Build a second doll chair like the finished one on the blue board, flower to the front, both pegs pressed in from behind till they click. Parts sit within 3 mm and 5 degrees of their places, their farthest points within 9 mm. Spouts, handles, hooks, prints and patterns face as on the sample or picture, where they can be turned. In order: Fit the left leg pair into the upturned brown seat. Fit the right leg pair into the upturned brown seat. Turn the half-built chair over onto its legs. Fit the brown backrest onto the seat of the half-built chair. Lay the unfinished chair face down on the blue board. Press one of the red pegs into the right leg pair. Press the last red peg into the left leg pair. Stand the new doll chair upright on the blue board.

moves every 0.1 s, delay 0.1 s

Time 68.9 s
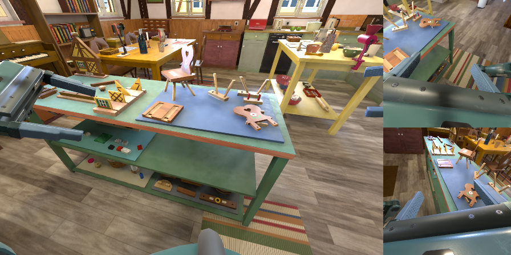C538 R591537322425532558547463580110e633543218 L447544313582549530520525405110e382584268 E506538

hold
R500500499499501500500
R500501495496503501500
R499502489490508503500
R495504484485512505500e494480474
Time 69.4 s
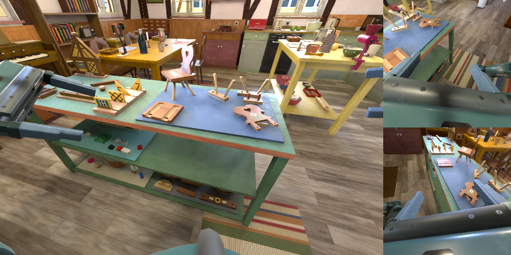C538 R591537320427534559550467580110e633542217 L447544313582549530519525405110e382584268 E506538

R491506481482514505500e491471471
R486508482481514504500e489468475
R485508484483512503500e488469481
R487508489487508502500e491477488
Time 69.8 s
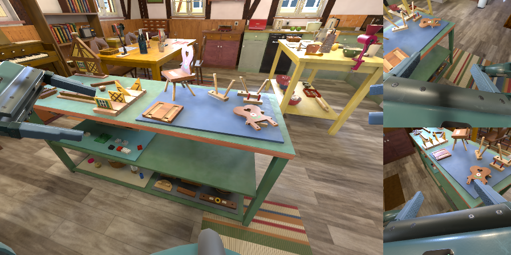C538 R586540313437545563568492573110e630531205 L447544313582549530519525405110e382584268 E506538

R492505494493504501500e495488495
R498502498497502501500
hold
hold
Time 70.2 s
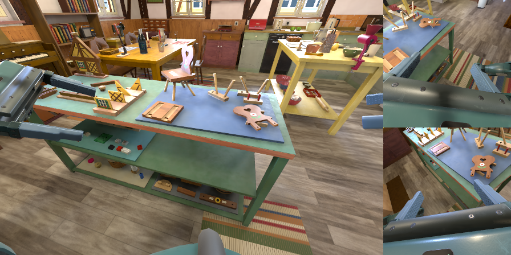C538 R583542310440550563572500569110e627524202 L447544313582549530519525405110e382584268 E506538

R500500500
B504498505
B513492514
B524486526
B534481536
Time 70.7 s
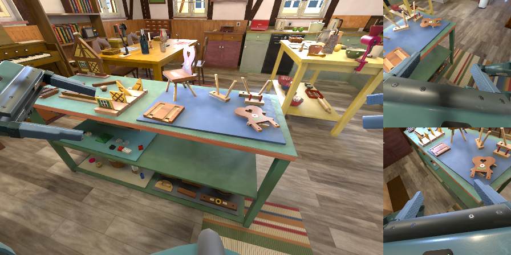C538 R583541310440550563572500569110e627524202 L447544313582548530520525405110e382584269 E506538

B542477545
B549473553
B553471558
B556470560
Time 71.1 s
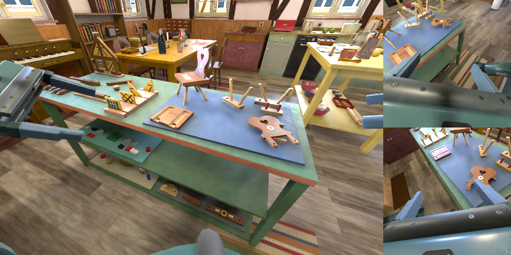C538 R583542310440550563572500569110e627524202 L447544313582549530520525405110e382584268 E506538

B556470560
B554471558
B550473554
B543476547
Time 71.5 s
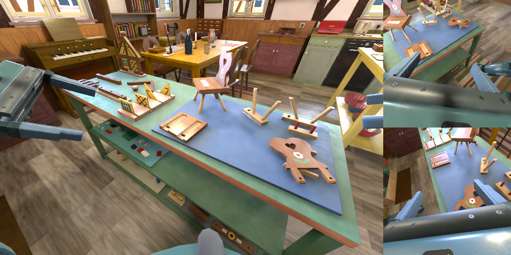C538 R583542310440550562572500569110e627524202 L447544312582549530520525405110e381584268 E506538

B534481538
B525486528
B515492517
hold
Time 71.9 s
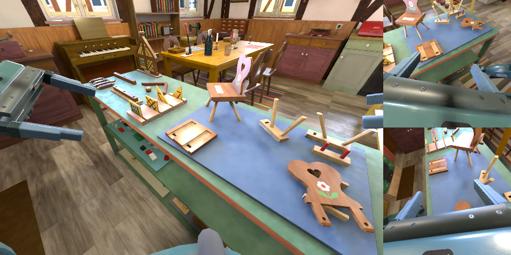C539 R583542310440550562572501569110e627524202 L447544312582549530519525405110e381584268 E506538

hold
hold
hold
hold
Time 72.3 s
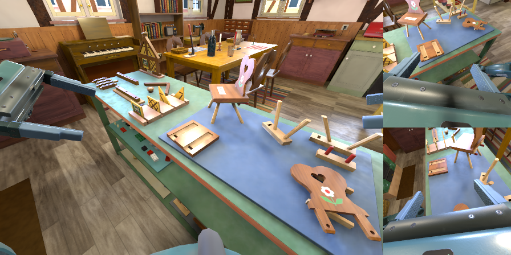C538 R583542310440550563572500569110e627524202 L447544313582549530519525405110e382584268 E506538

hold
E496501
E476505
E446511
E420516
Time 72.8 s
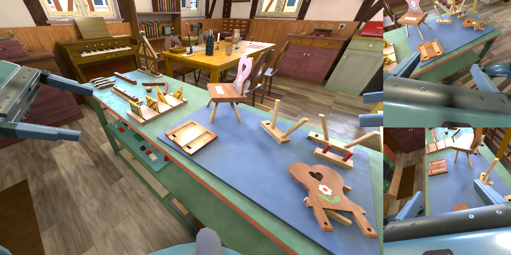C539 R581542312438550561570500571110e628524206 L445543311581549532522525406110e381584265 E504538

E410518
E423515
hold
hold
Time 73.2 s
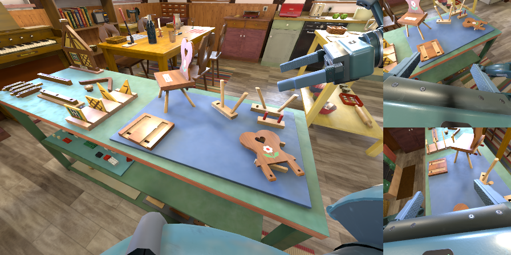C543 R547540335421550536542500591110e627523251 L420542288566549558553525419110e375582223 E485542

hold
hold
hold
hold
hold
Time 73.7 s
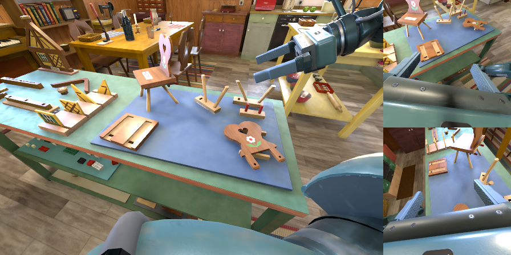C544 R539540339419550530535500594110e625522261 L415542282561549562559525423110e375582214 E480543

R496505509498499500460 L506507506499498499460
R492509517497497499460 L511513512499496498460
R491511519496497499460 L512515514498495498460
R492509517496498500460e497527532 L511513512498495499460
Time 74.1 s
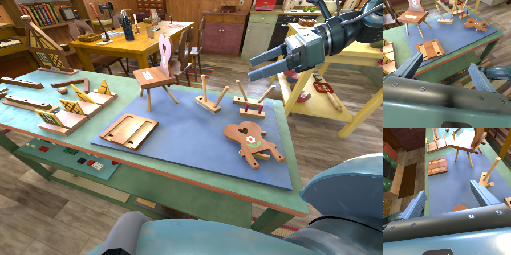C544 R537542344418552526533503595091e625525267 L418545285559548564562523425096e376584213 E480543

R492509515497497500460e495547537 L510512511499496499460
R495509517497498500500e488567542 L510512511499496499460
R495510521497499499500e478570544 L512514513499495498460
R490515529495497499500e466556548 L518521519498493497460
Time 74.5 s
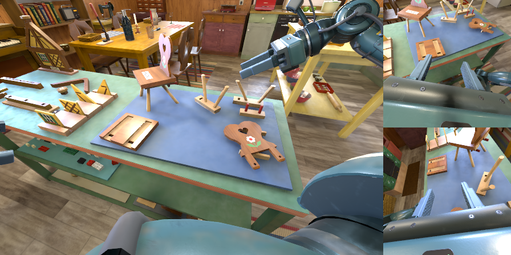C544 R534546351418553521529508595055e622545283 L423551291556549567568520429060e378586214 E480543

R483520536493496498500 L523528525497491497465
R480524540491497497500 L525532528496490496500
R479525539490500495500 L526532528496489496500
R480525534491505493500 L526532529496489496500
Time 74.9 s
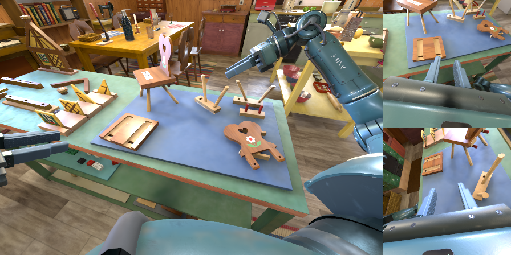C544 R527555367419558510526519595047e605563303 L433564302549550572578513438024e381590216 E480543

R482524527492510491500 L526532529497489496500e523522523
R486520519493513490500 L527532529497489496500
R489516513494515490500 L526532529496489496500
R490514510495516490500 L524533529496490497500
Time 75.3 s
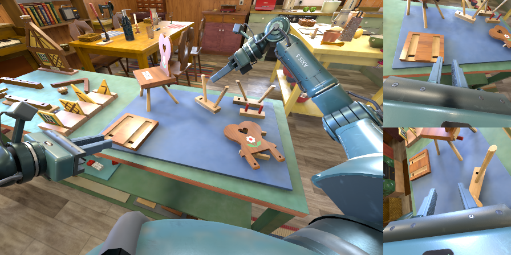C544 R520565378429569514542526587047e594563313 L445578315539552576587505451020e390599226 E480543

R490514509496515490500 L521533528497492497500
R491513508497515491500 L515527522
R492513508497515490500 L509521516
R493512508498515490500 L503512509500499500500
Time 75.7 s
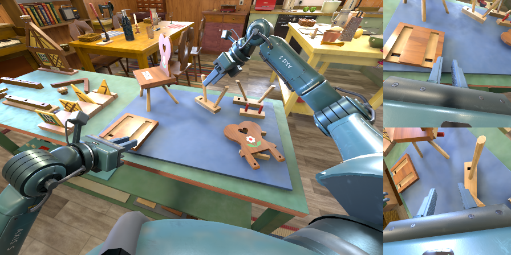C544 R515571381445580524565523572047e589562317 L453591325534553578591501459020e402607232 E480543

R493512508498516490500
R493509508499516491500
R494506509499516491500 L500500500
R496503510500516491500
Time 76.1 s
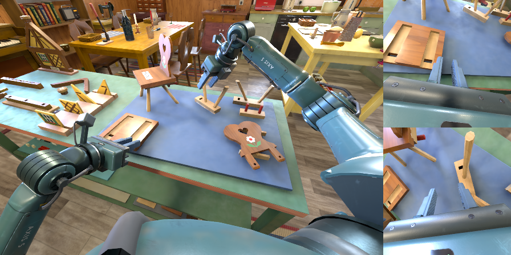C544 R512575385464587533583514554047e583560320 L453593327533553578592501460020e403608232 E480543

R496501511500516491500
R497499511500515491500
R498497512501516491500
R499494512501517491500
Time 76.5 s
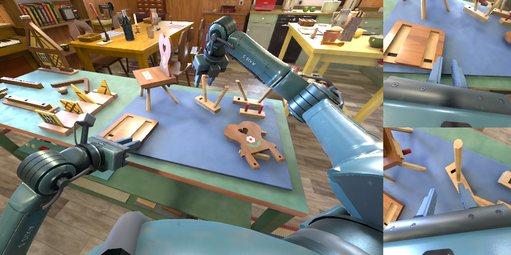C544 R511575390485591539595502533047e574556324 L453593327533553578592501460020e403608232 E480543

R499492512501516492500
R499491513502516492500
R500491513502516491500
R500492513501516491500
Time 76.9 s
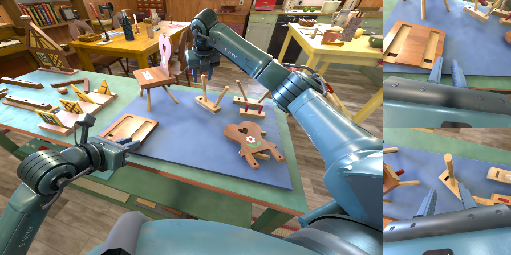C544 R511572396507591542599489508047e563551328 L453593327533553578592501460020e403608232 E480543

R500496513501515493500
R503505512502510495500
R505513510501504497500
R503512507
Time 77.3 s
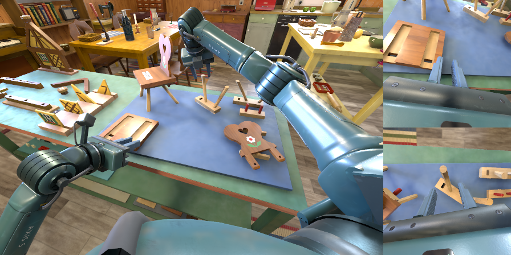C544 R512572401523589540597480489047e551546329 L453593327533553578592501460020e403608232 E480543

hold
R500500500
hold
R501500500500501500500
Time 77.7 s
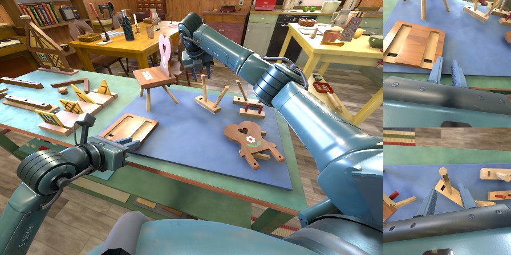C544 R512574402523589540597479489047e550547329 L453593327533553578592501460020e403608232 E480543

hold
R500504502 L500504502
R501511505501500500500 L501511506499500500500
R503519508 L502516508
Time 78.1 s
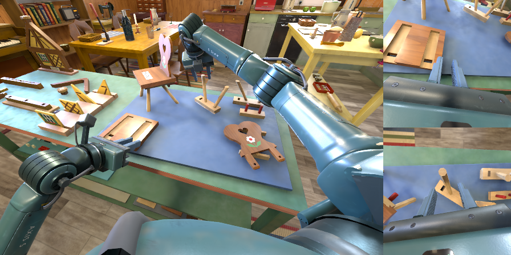C544 R512575403524589540597479488047e550547329 L453594328533553578592501460020e403608232 E480543

R506523510 L503516507499500501500
R506523510 L502514504
R505519508 L500511502
R502511505 L499507501
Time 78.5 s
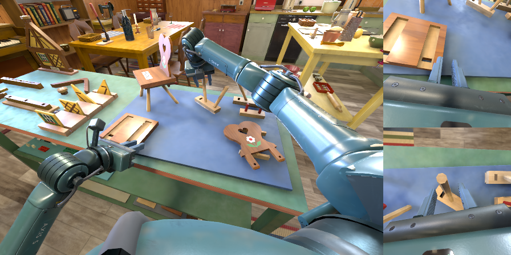C544 R515585407524588541597479488047e550551329 L454601330533554577592501460020e405609231 E480543

R501505502
R500502501
hold
R499499501500500501460
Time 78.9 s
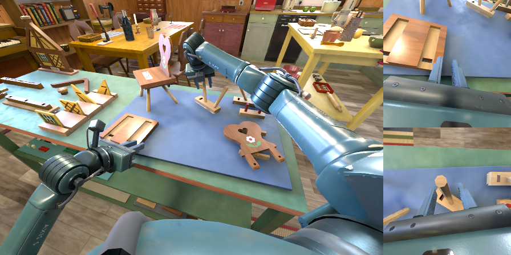C544 R515587408524588541597479488047e550552329 L454601331533553578592502460020e405610231 E480543

R499499501500500501460
R500500500500500500460
R500501500500500500465
hold
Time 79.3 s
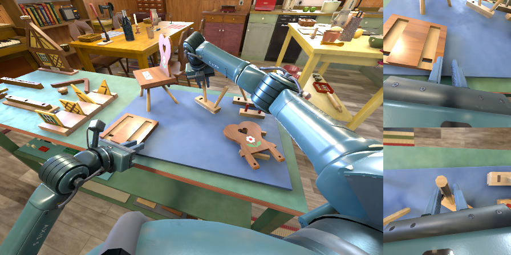C544 R515587408523588541597480488022e550552329 L454601331533553578592502460020e405610231 E480543

hold
hold
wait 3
R499489499
R496477497500498500500
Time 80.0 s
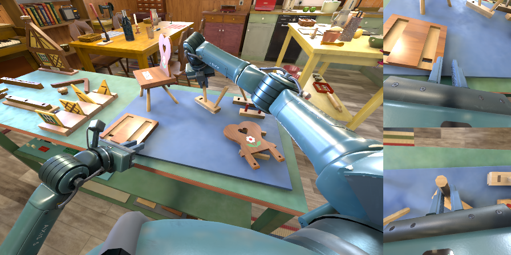C544 R515587408523588541597480488014e550552329 L454601331533553578592502460020e405610231 E480543

R486467489500493500500 L500506499
R476464481500487499500
R472462476500484499500
R469464474499483500500
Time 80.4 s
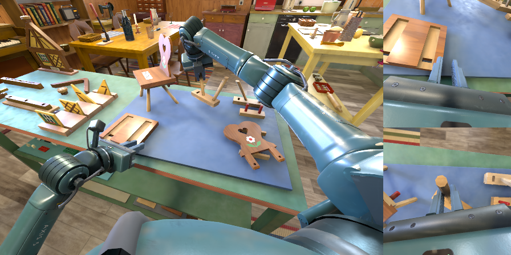C544 R509574403519588544598480498014e551547329 L454601331533553578592502460020e405610230 E480543

R467469473499483500500
R465476472500482500500
R465482471500481500500
R465486470499481500500
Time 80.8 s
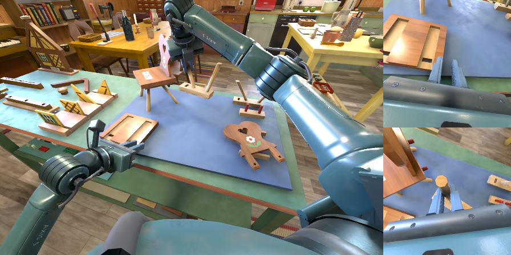C544 R495560391507588547595480524014e550542329 L454601331533553578592502460020e405610231 E480543

R464490470499481500500
R464493470500481500500
R465495470500481500500
R465497470500481500500
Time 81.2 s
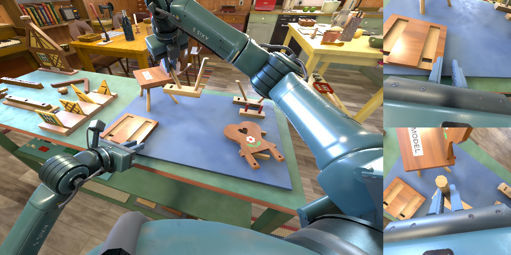C544 R479555378493588547584480550014e546541329 L454601330533553578592502460020e405610231 E480543

R465498470500482500500
R465499470499481500500
R465499470499481500500
R466499470500481500500e482502497
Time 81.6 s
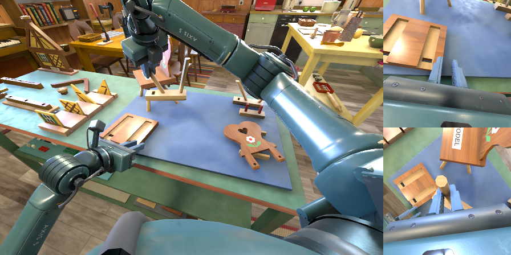C544 R464554364481588543566479572014e540541328 L454601330533553578592502460020e405610231 E480543

R465499469500481500500e480502496
R466500469500482500500e479502495 Le501502500
R465501469500481500500
R465502469500481500500
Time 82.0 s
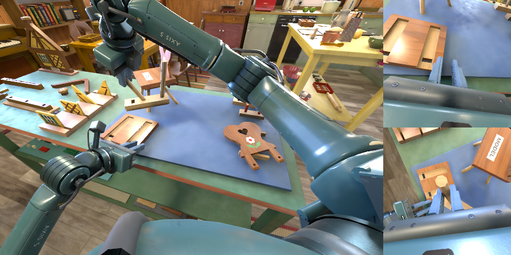C544 R448554351469588536543479588014e531542327 L454601331533553578592502460020e405610230 E480543

R466504469500482500500
R467507469500482500500
R466511469500481500500
R466514468500481500500
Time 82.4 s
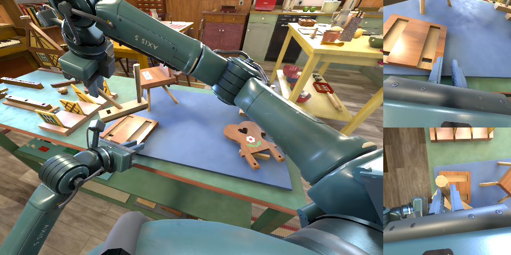C544 R433556337461588526517479596014e522542323 L454601330533553578592502460020e405610231 E480543

R466518468500481500500
R467522469500481500500
R468528469499481500500
R469532470500482500500
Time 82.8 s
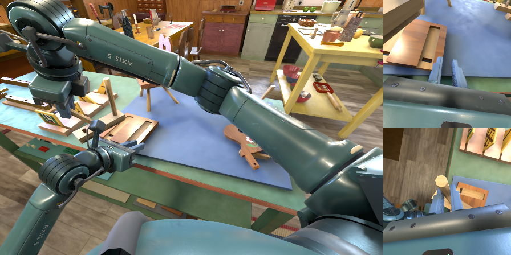C544 R418564323455588514488479597014e512545319 L454601330533553578592502460020e405610231 E480543

R473534475500485500500
R479533483500488500500
R490529494500493500500
R499522503
